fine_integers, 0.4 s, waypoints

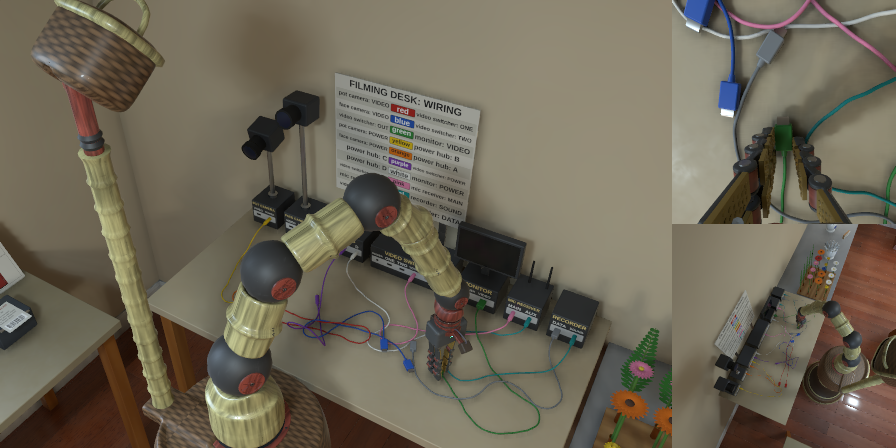R 495 -256 887, 1 2 -100, 87 -50 0, 19. Base. Camera -595 -626 2271, 66 41 -63, 52 -85 -1
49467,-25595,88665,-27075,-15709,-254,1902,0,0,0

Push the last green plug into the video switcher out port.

50863,-24331,95556,-27691,-14681,-305,0,-7,2,0
